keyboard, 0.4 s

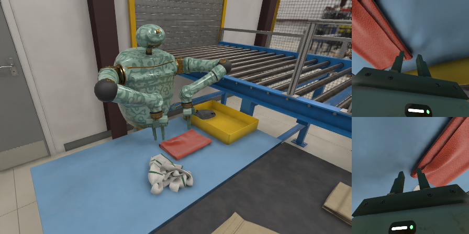R -75 612 923, 12 98 -16, 99 -13 -6, 33. L 99 613 1062, 15 98 -15, 8 14 99, 33. Base. Camera 655, 1 46 89, 100 -3 0

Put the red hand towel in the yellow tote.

R> d16 r7 s19 i8 j6 z11 L> d17 r8 s23 i8 j7 z11
